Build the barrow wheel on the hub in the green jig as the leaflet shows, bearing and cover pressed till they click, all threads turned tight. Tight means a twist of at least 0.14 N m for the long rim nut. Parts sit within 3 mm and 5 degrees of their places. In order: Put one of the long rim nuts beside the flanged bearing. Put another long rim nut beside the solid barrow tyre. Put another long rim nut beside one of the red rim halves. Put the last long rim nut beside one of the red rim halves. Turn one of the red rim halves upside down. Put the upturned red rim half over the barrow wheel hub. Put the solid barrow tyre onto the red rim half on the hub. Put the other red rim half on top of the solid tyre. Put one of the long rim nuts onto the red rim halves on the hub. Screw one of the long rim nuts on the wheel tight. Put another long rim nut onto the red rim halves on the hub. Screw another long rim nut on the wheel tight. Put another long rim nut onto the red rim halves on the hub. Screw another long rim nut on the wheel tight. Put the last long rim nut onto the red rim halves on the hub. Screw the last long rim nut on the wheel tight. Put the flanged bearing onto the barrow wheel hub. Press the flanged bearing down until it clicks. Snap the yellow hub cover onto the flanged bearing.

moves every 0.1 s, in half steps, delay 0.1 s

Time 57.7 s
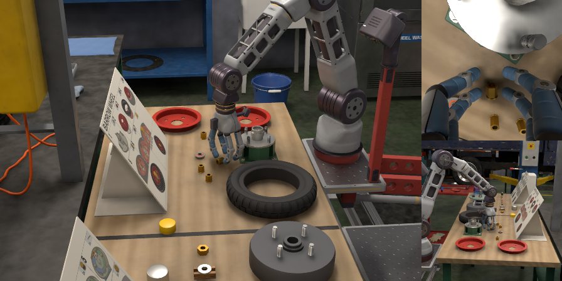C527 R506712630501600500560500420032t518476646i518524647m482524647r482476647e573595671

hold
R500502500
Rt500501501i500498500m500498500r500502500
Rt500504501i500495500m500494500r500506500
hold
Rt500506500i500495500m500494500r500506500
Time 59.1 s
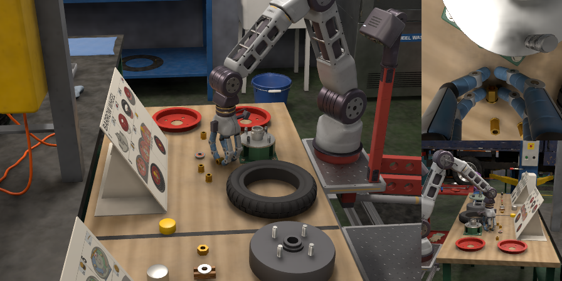C527 R506713631500600500560500420003t518492646i518511647m482517647r482483647e572595670

Ri500495500
Rt500502499i500496498m500496499r500504499
Rt500504498i500493497m500493498r500507498
hold
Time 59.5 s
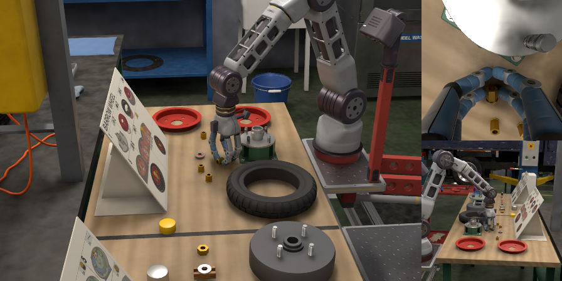C527 R506713630500600500560500420000t518494647i518508647m482517647r482483647e572595670

Rt500505498m500492498r500507498
Ri500494497r500507498
hold
R500498500
R500488500
R500476500
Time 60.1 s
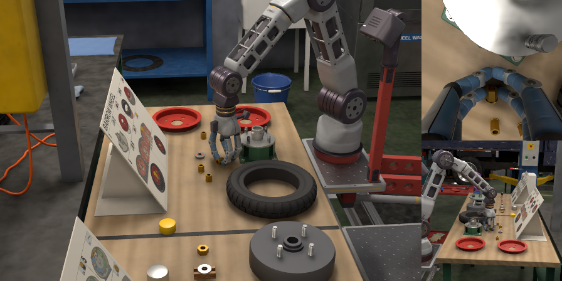C527 R506713631500600500560500420000t518495646i518507646m482515647r482484647e572595670

R497468503504498502500t500503499i500495498m500495498r500506498
R492470508510492502500
R483474514520484500500
R475478524531476498500t500503498i500496498
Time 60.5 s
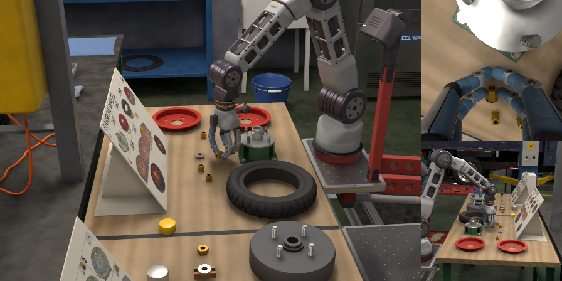C527 R505708631500600502561502420000t518495647i518508646m482515647r482484647e574594671

R464484534543466497500
R456490542553460494500
R450496546557460489500t500502499
R449496548558460486500
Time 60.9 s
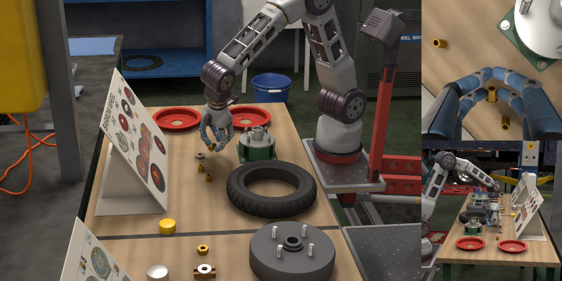C527 R499704638499596526576518437000t518495646i518508646m482516647r482484647e568598665

R449500548558462481500
R451502549559464479500
R450502550559466475500
R450502550558470471500
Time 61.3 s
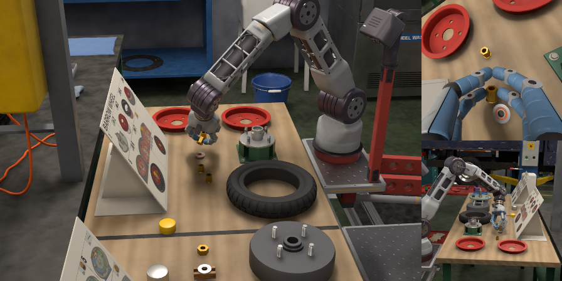C527 R489703649497578562592527471000t518495646i518508646m482516647r482484647e556607656

R451504549556476470500
R454504546554480471500
R465508537543484477500
R476514525529490482500
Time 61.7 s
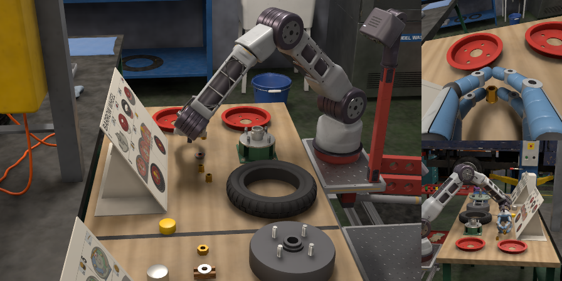C527 R478702660495548587599512499000t518495646i518508646m482516647r482484647e544619648

R487518514517494490500
R493524506509498495500
R499526502i500497498
R500528500
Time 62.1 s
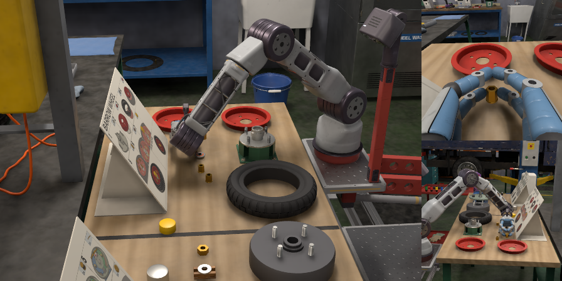C527 R474705665494531595600500507000t518495646i518508646m482516647r482484647e539625646

R500516500
Ri500496499
hold
hold
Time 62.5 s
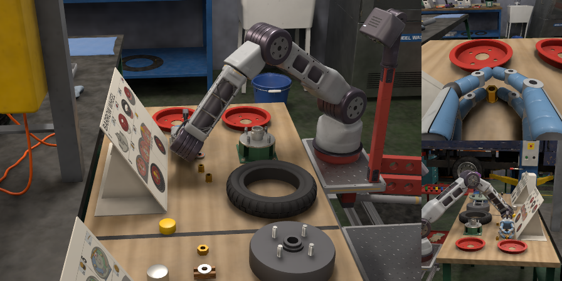C527 R473709665494531595600500507000t518495646i518508646m482516647r482484646e537627645

hold
Rt500500499i500498499m500496499r500504499
Rt500492500i500505500m500500499r500500499
Rt500484501i500513501m500505500r500495500
Rt500483501i500515501m500506500r500494500
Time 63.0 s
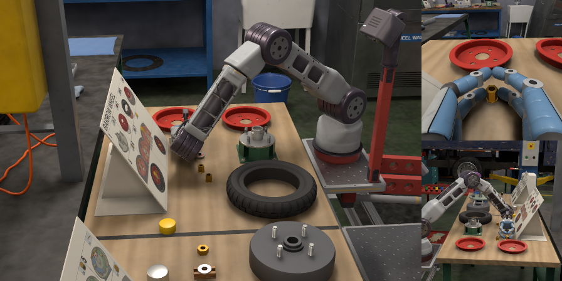C527 R473709665494531595600500507000t518493646i518508646m482516647r482484646e537627645

Rt500489500m500507500r500494500
Rm500504500r500497500
hold
hold
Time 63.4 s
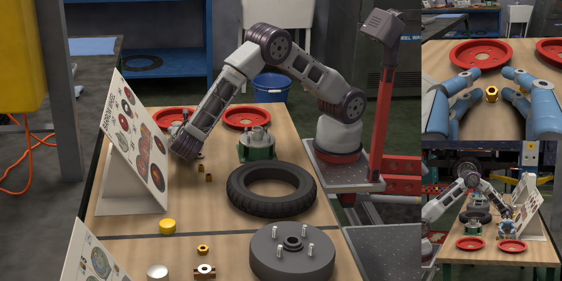C527 R473709665494531595600500507030t518477646i518523647m482523647r482477646e537627645

Rt500501500
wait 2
R501472494
R503448488498500504500t500501500i500497499m500498500r500501500
R513448495493510517500t500504500i500495499m500495500r500504500
R523466508487522531500t500502499i500494498m500496499r500504499
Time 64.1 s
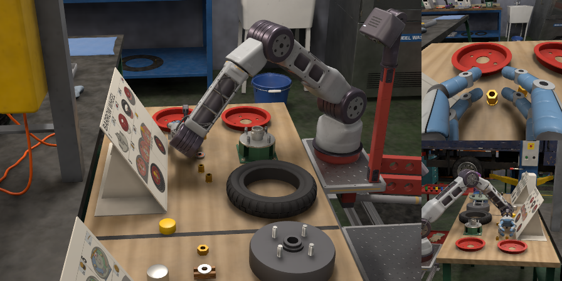C527 R474705665494531595600500507029t518478646i518523647m482523647r482477646e539624646

R532480518483532545500t500500501i500499500m500499500r500501500
R536490522482538551500t500501500i500499500m500498500r500502500
R538496523482544553500t500503499i500497499m500496499r500504499
R536498522484546552500t500501500i500500501m500499500r500500501
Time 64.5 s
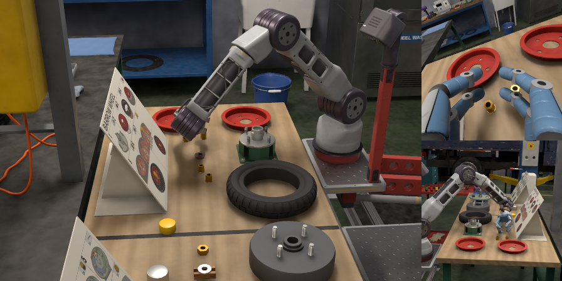C527 R480699667502541591594530484023t518480647i518519646m482519646r482480646e544617651

R536498522488548549500t500501500i500499500m500499500r500501500
R538500523490552548500t500503500i500496499m500495499r500504499
R538498523493554547500t500499500i500500501m500501500r500501500
R536500522494554545500t500503499i500495499m500495499r500505499
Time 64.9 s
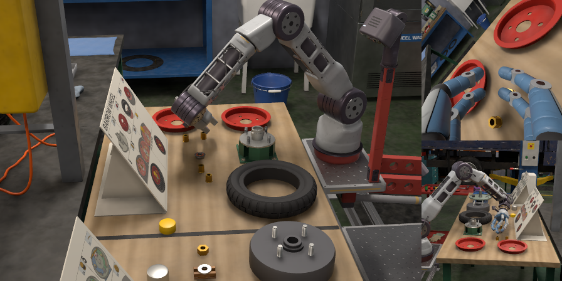C527 R489699671515553583566558451019t518482646i518517646m482517646r482483646e547612657

R536500522497556542500t500499501i500502501m500503501r500498501
R538500523501558539500
R536502522505560539500i500503501
R536502522508562538500
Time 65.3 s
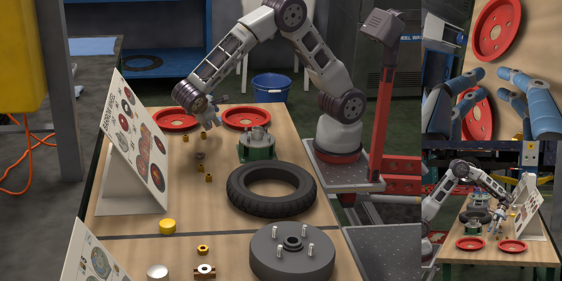C527 R497699676529562573520571432018t518483646i518516646m482516646r482484646e550608664

R536506522510562533500
R534508523512558529500
R527508518510550522500
R520508513508538517500
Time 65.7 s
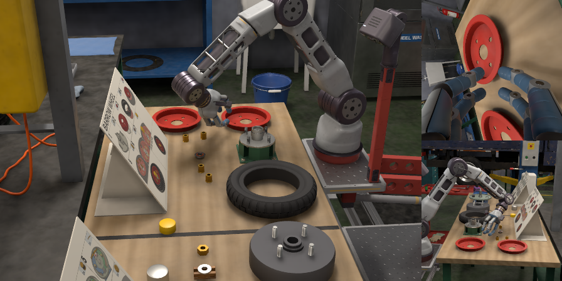C527 R505700680543566562472575440019t518482647i518518647m482518646r482483646e551605669

R512506507505522509500
R506502502503508503500
R500500500
hold
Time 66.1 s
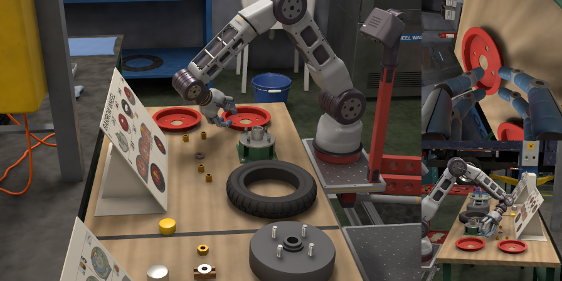C527 R508701682549567556456574450019t518482647i518518647m482518646r482483646e551605672

hold
hold
R502518501
R503536503
R505544504
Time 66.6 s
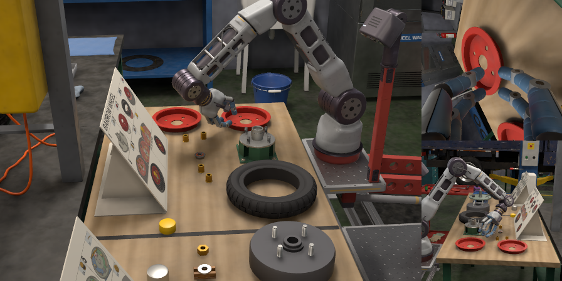C527 R508703682549567556456574450019t518482647i518518647m482518646r482483646e550605672

R506536507
R511524511
R514510517498500499500
R518504519
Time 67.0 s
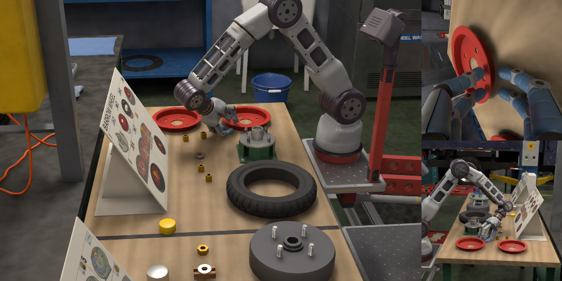C527 R510710683549567556456575450019t518482647i518517647m482517646r482483646e548607671

R518504519
R510502513i500502500m500502501
Rm500503501
R501502503i500503500
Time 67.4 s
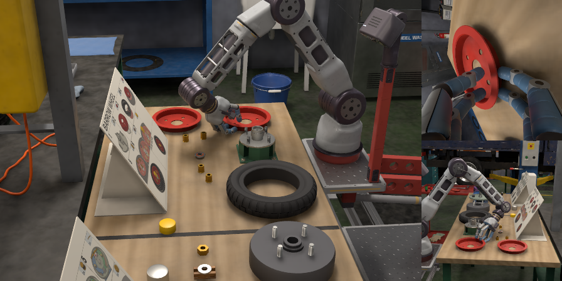C527 R513710687549567555456574449018t518482647i518516646m482516646r482483646e550605673

Rt500502500i500500501m500500501r500501501
Rt500506499i500497500m500496500r500505500
Rt500506500
Rt500505500i500495500m500499500r500506500
Rt500504500m500501500r500505500
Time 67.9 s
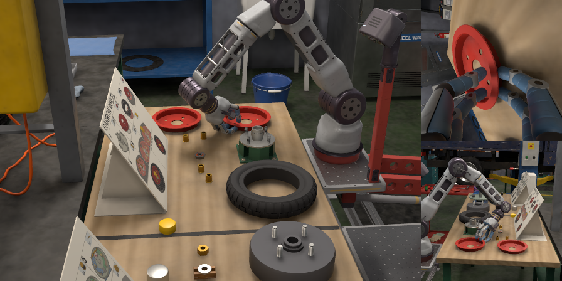C527 R513711687549567555456574449014t518486646i518515646m482515647r482485647e550605673

Rt500505500i500501500r500505500
Rt500505500r500503500
Rt500506497i500490496m500491497r500509496
Ri500488496m500489496r500510495
Rt500507496i500485495m500486495r500512494
Rt500507497i500489497m500490497r500510496
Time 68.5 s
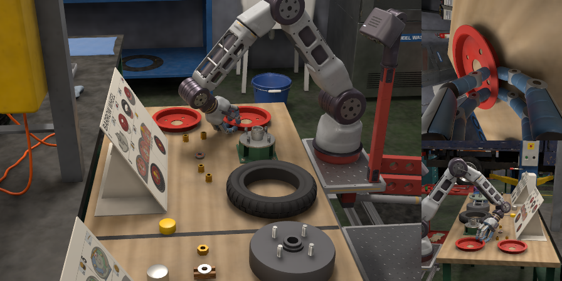C527 R513710687549567556456574449005t518491646i518512646m482512646r482490647e550605673

Rt500506498
Rm500493498
R502496501
R502466501499500502500
R501432503497500503500i500490496m500491497
R503412503493500506500t500505498i500487495m500488495
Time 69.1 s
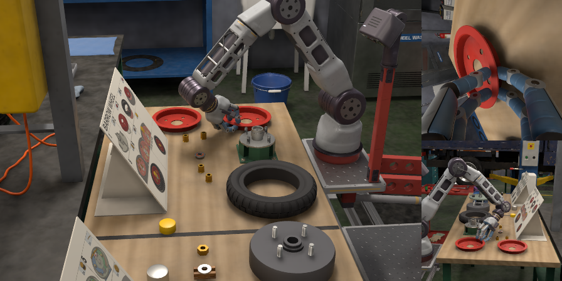C527 R513708687549567555456574449003t518493646i518512647m482512647r482494645e551604674

R506408507489500511500t500505498i500486494m500487494r500507497
R512416514479500519500t500506498i500486494m500487494r500508497
R517432520468500528500t500507497i500486493m500487494r500509496
R522446525465500531500t500508496i500486493m500487494r500511495
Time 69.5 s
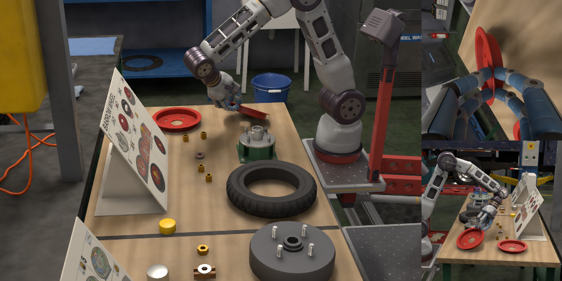C527 R514690688542577548450564442000t518494646i518509646m482510646r482494645e567595680

R522454525463500530500t500509495i500484492m500486493r500513494
R521460527463498530500i500483491m500485492r500514493
R523462527465500531500t500510495i500482491m500483492r500515493
R523464527465500531500i500481490m500482491r500516492
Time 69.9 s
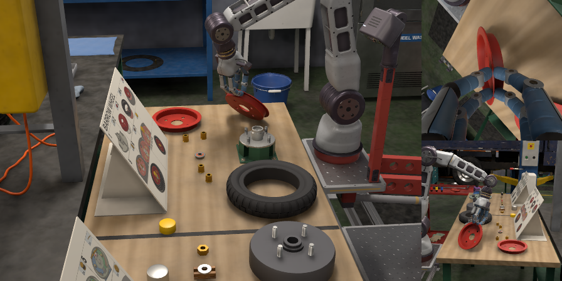C527 R518681693523594525439534429000t518494645i518509646m482509645r482494645e592588689

R522466525464500533500t500512494i500480489m500481490r500517491
R519466521462498532500t500512493i500479488m500480489r500518490
R515468511464494528500t500513493i500478488m500479489r500519490
R502474486471482522500t500514492i500477486m500478488r500521488
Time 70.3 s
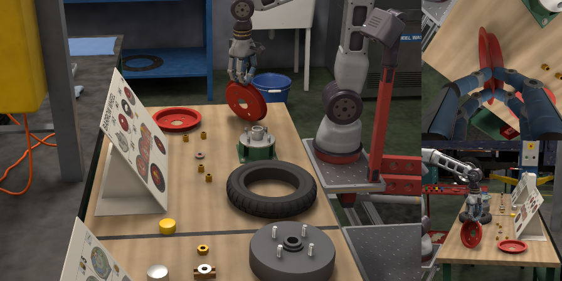C527 R522674698500600499435499424000t518494645i518508646m482509645r482494645e614587691

R490480457478470517500
R479490437483460510500t500516491i500475485m500477486r500523486
R480498435485458509500i500474484m500475486r500524486
R492516473480470511500t500517490i500473483m500474485r500525485
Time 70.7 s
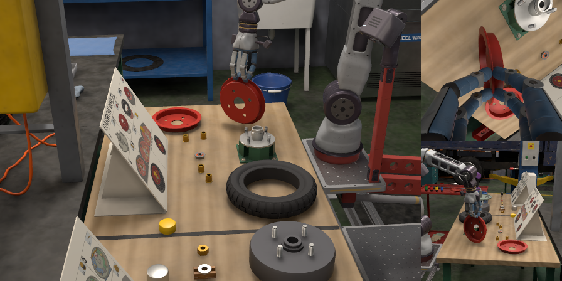C527 R520671689489597480452477415000t518494645i518508645m482508645r482495645e618588689

R507528518470486513500t500518490i500472483m500473484
R518530554461496514500t500519489i500471481m500472483r500527483
R527526568459498515500t500520488m500471482r500529481
R528536573460500513500i500469481r500530480
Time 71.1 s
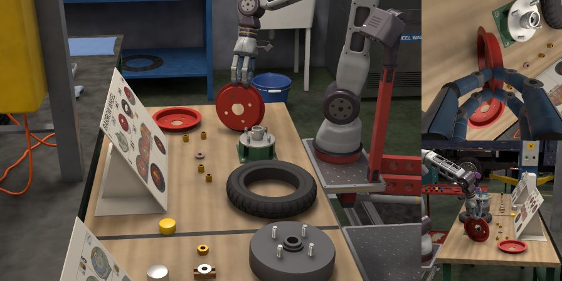C527 R521675690484590459468456416000t518495645i518508645m482508645r482495645e616588688

R527546568461500514500t500521487i500468480m500469481r500531479
R524554565461500514500i500468479m500468480r500532478
R523560558462500512500t500523486i500467478m500468479r500533477
R521564553465500511500t500523485i500466477m500467478r500534476
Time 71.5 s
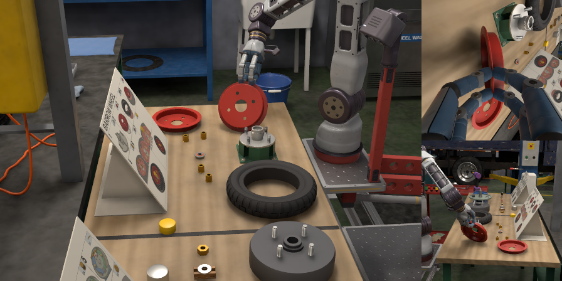C527 R526681705475571435475430433000t518495645i518508645m482508645r482495645e604587693

R521566548467500512500t500524484i500466476m500467477r500535474
R518570545467500510500
R516570539473500508500t500525483i500466476m500467477r500536473
R513564530483498504500
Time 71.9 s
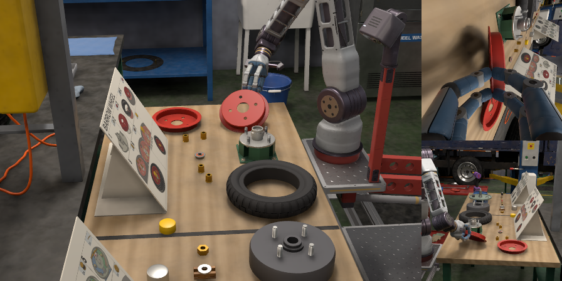C527 R530694715468550419482413454000t518494645i518507644m482507644r482494645e588592715

R511554520493498501500
R507544514503500497500t500526483i500467478m500468479
R504536511511500496500
R502520505511500496500i500468479m500469480r500537471
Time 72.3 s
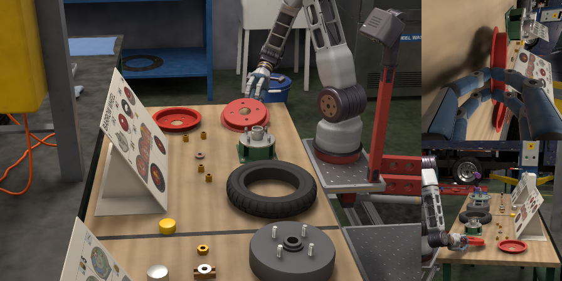C527 R532705719467542415485409461000t518494645i518506644m482506643r482494646e580598731

hold
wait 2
R502500501t500515492i500483492m500484492r500522488
Rt500501500i500499500m500499500r500501500
Rt500499500i500501500m500501500r500499500
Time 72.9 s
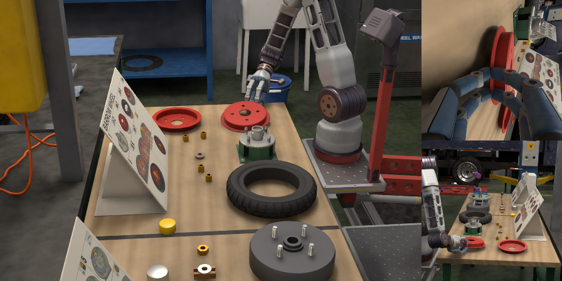C527 R532709720468546417483411457000t518493646i518506643m482506643r482493646e580598731

hold
Rt500501499i500502500m500502500r500501499
Rt500501498
Rt500499499i500504501m500505501r500499499
Rt500499499i500505501m500505501
Rt500499499i500505501m500505501r500500498
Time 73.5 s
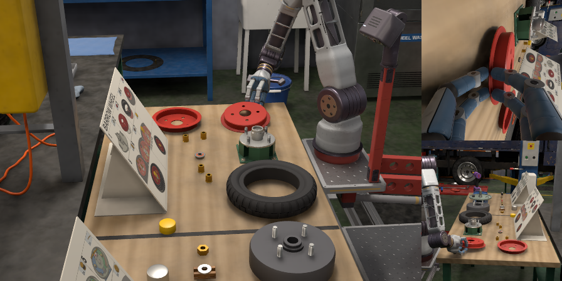C527 R533709720468547418483412456002t518489646i518507643m482507643r482489647e580598731

Ri500504501m500504501
Rt500502499m500503501
Rt500502499i500501500m500501500r500503498
Rt500503499i500499500m500499500r500504498
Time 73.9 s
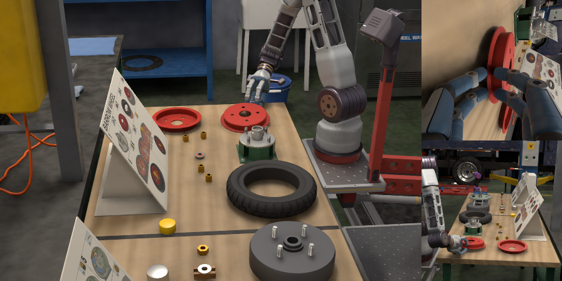C527 R533709720468547418483412456009t518486646i518511644m482511644r482486647e580598730

Rt500498501i500503502m500503503r500499500
Rm500503503
hold
R499502502505500498500i500501501
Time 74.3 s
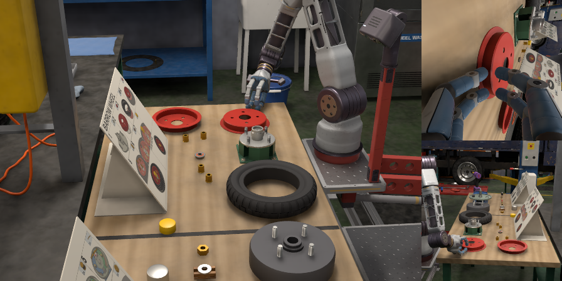C527 R533709720468547418483412456011t518487646i518513646m482514646r482487646e580598730

R502506505518500493500
R504508511523500492500
R506504516518500494500
R507502520511500496500
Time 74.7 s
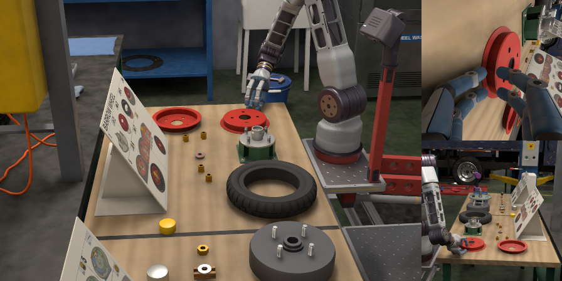C527 R533710722470556423480417448013t518486647i518515647m482515647r482486646e582596726

R508500523r500498501
R509494524503500497500
R508482523505500498500
R508468521505500498500
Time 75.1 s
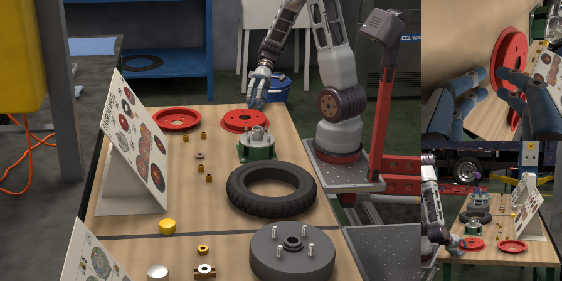C527 R535710726471560426478420444013t518486647i518515647m482515647r482486646e584595725

R509456524505500498500
R507460518
R503480508
hold
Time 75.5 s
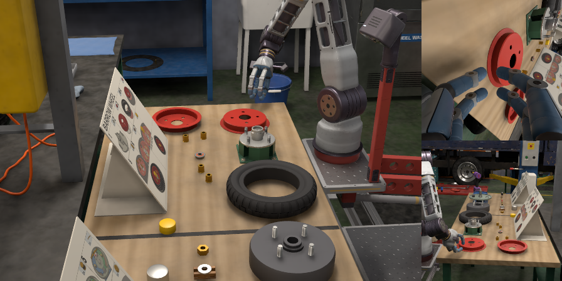C527 R537702731472564428477423440013t518486647i518515647m482515647r482485647e588593720

R500500500
hold
R496500489510500498500
R489500469523498492500
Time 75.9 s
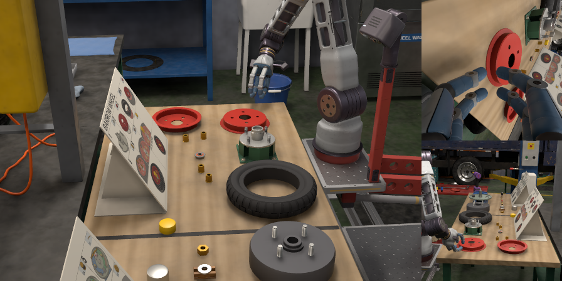C527 R537701731472564429477423440013t518486647i518515647m482515647r482485647e588593720

R480498446538496488500
R474500428549496486500
R474500424553496483500
R474500428551496483500
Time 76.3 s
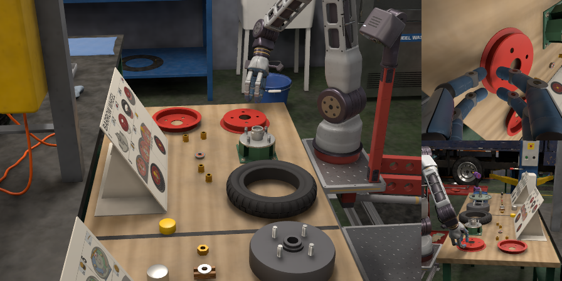C527 R533702721480582446473442423013t518486647i518514647m482515647r482485647e595588703

R475500433548496484500
R475502431546496485500
R476502433545496487500
R479502443538496488500
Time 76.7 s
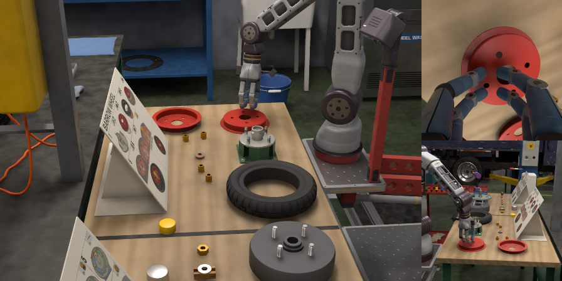C527 R527703706494598483471482406013t518486647i518514647m482515647r482485647e604587692

R483500458528498490500
R491502476515500496500
hold
hold
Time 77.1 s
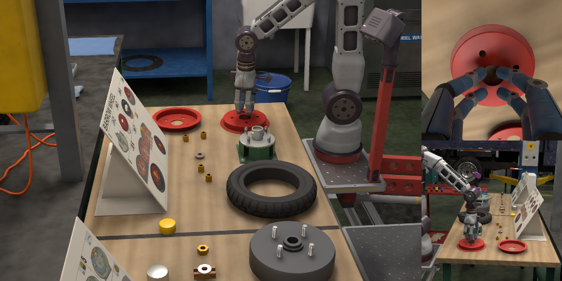C527 R524703699500600501472501404013t518486647i518514647m482515647r482485647e603587691

hold
Rt500497501i500503501m500503501r500497501
Rt500476504i500524504m500523504r500477504
Rt500446500i500556500m500555500r500444500
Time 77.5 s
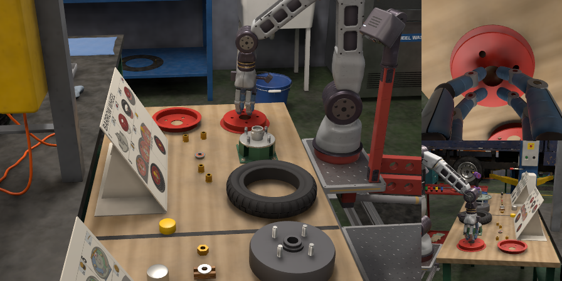C527 R525703699500600500472500404016t518484647i518516647m482516647r482484647e603587691

Rt500427485i500570489m500570489r500430489
Rt500440480i500566478m500566478r500434478
Rt500463480i500542479m500542479r500458479
hold
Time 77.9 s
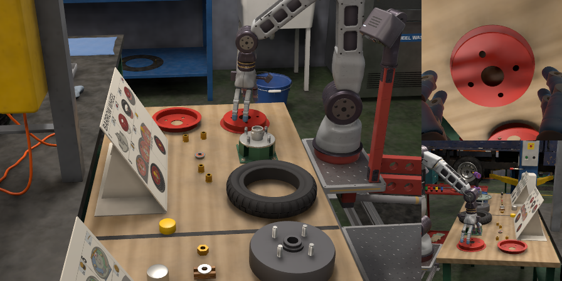C527 R525703699500600500472500404126t518414639i518581642m482581642r482419642e603587691

Rt500493493
hold
Rt500499498
R500502500
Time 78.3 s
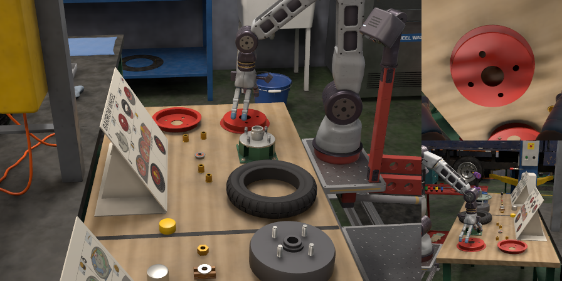C527 R525703699500600500472500404126t518400627i518602629m482602629r482398629e603587691

R498520499501500498500
R496540498
R496548498
R500542500
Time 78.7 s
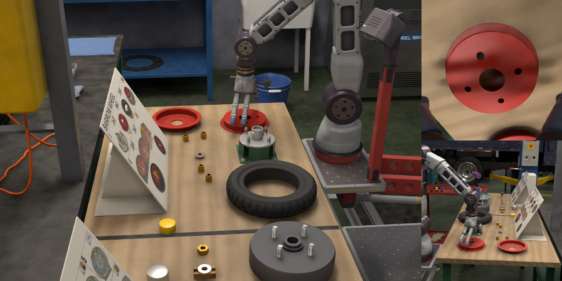C527 R524709699501600501472501404126t518399627i518602629m482602629r482398629e599587692

R500526500
R500508500
hold
Rt500502501i500498501m500498501r500502501
Rt500505504i500494503m500494503r500506503
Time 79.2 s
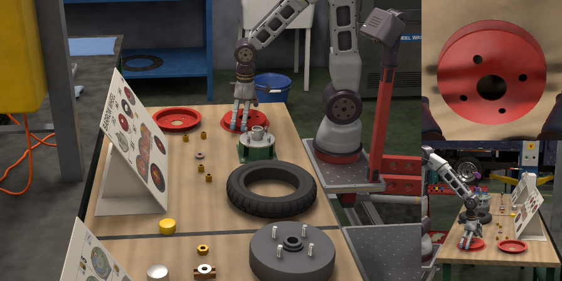C527 R524713699500600501472501404126t518399627i518602629m482602629r482398629e595588692

Rt500509507i500490505m500491505r500510505
Rt500511509i500489507m500489507r500511507
Rt500511509i500489507m500490507r500511507
Rt500511508i500489508m500488508r500511508
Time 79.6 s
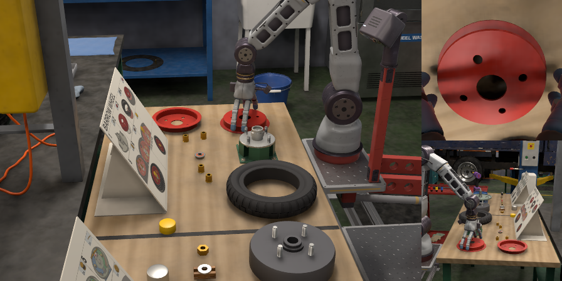C527 R524713699500600501472501404126t518409635i518591635m482592635r482408635e595588692

Rt500511507i500488508m500489507r500512508
Rt500511507i500489507m500489507r500511507
Rt500502501i500494502m500494503r500506502
Rt500514505i500475508m500475508r500525508
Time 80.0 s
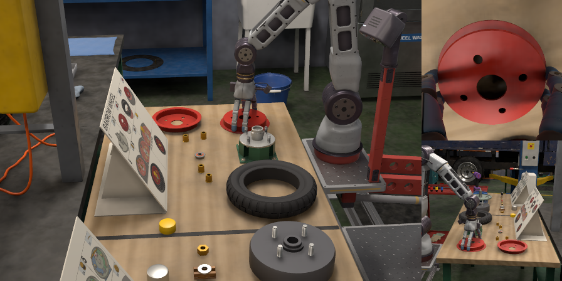C527 R524713699500600501472501404126t518419643i518582642m482582642r482418643e595588692

Rt500529507i500453508m500452508r500547508
Rt500537507i500443506m500442506r500557506
Rt500536507m500444506r500557506
hold
hold
R500502500498500499500
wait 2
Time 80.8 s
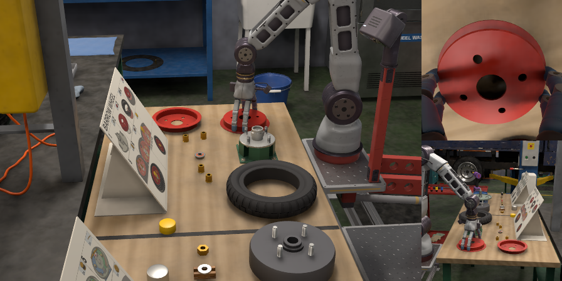C527 R524713698501600501472501404126t519421643i518578643m482578643r482421643e595588692

R500482500t499529507i500455507m500455507r500547507
R501462498t499526507i500460508m500460508r500542508
R501446494499494502500t499524507i500463508m500464508r500539508
R502436486500488500500t499522506i500465508m500466508r500536508
